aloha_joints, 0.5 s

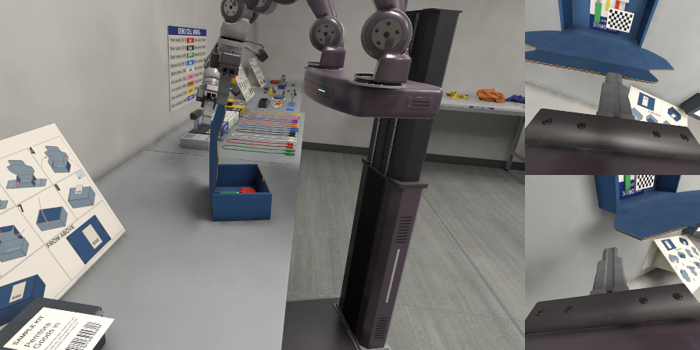R joints 25 25 70 55 51 50 -69, 442 -221 196, 15 59 -80, -9 81 58, 0. L joints -25 15 29 103 -7 26 31, 411 35 315, 14 -1 -99, 0 100 -1, 0. Torso joints 876. Base. Camera 488 993 478, -19 -91 -36, -98 18 6
[-0.444, 0.264, 0.503, 1.792, -0.124, 0.455, 0.550, 0.00, 0.437, 0.442, 1.230, 0.960, 0.889, 0.874, -1.196, 0.00, 0.876, 0.000, 0.000, 0.000]

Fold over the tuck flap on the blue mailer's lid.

[-0.493, 0.282, 0.636, 1.853, -0.233, 0.256, 0.713, 0.00, 0.437, 0.439, 1.230, 0.962, 0.888, 0.874, -1.194, 0.00, 0.876, 0.000, 0.000, 0.000]
